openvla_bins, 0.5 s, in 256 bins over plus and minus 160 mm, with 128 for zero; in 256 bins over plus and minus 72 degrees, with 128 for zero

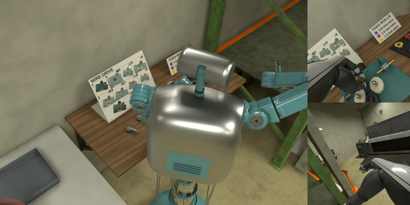R 716 -103 1514, 47 -17 87, 82 45 -36, 96, tips 15 -12 123, 21 106 124, 4 106 125. L 120 -53 1896, 4 62 79, 68 56 -47, 8, tips 15 -34 124, 24 -56 126, 6 -58 126. Base. Camera 1461, 0 -68 -73

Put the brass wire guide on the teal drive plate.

128 128 128 128 128 128 255 128 128 128 128 128 128 128 128 128 128 132 132 128 128 128 0 128 128 128 128 128 128 128 128 128 128 128 128
